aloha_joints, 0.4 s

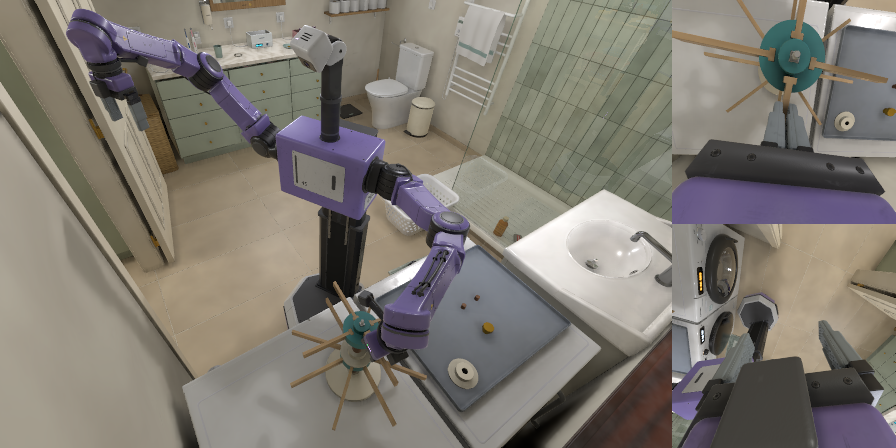R joints 169 37 27 63 67 159 114, 431 -413 580, 0 0 -100, 0 -100 0, 94. L joints 106 51 84 58 -18 -140 118, 562 405 306, -17 -19 -97, -80 59 3, 7. Torso joints 823. Base. Camera 910 449 1022, -64 -31 -70, -46 88 4
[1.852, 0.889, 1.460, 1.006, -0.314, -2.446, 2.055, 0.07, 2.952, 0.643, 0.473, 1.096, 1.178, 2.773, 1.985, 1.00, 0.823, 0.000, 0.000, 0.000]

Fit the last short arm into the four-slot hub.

[1.836, 0.897, 1.464, 1.017, -0.341, -2.415, 2.035, 0.00, 2.953, 0.643, 0.473, 1.096, 1.178, 2.773, 1.985, 1.00, 0.823, 0.000, 0.000, 0.000]
